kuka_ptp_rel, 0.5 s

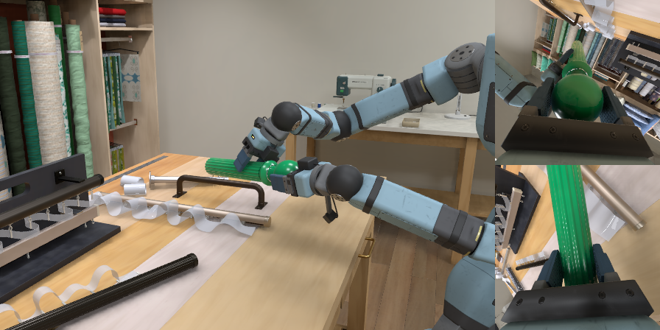R joints 48 44 -46 99 -152 93 119, 683 -392 202, 47 -34 -81, -88 -18 -44, 49. L joints 38 -11 -41 72 -112 39 142, 643 -238 218, 27 -95 -15, 94 29 -17, 72. Torso joints 436. Camera 1147 711 546, -37 -89 -27, -92 39 0

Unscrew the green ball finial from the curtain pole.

R: GRIP(39.4)
L: PTP_REL {A1 -0.22, A2 -0.17, A3 0.41, A4 0.11, A5 -0.20, A6 0.16, A7 2.58}
L: GRIP(62.9)
